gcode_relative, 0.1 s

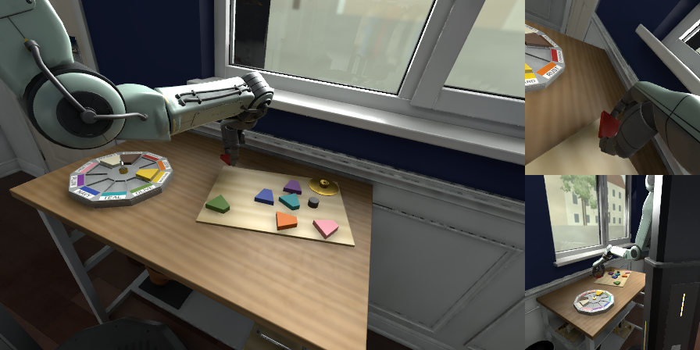R 485 319 73, 0 0 -100, 2 100 0, 29, tips 20 22 148, 20 88 150, 8 53 78, -14 50 70. Camera 295 -327 440, 37 76 -54, 92 -37 10

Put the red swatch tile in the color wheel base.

G91 G1 X-12.6 Y4.2 Z5.3 A-0.3 B0.2 C-2.6 S14.5
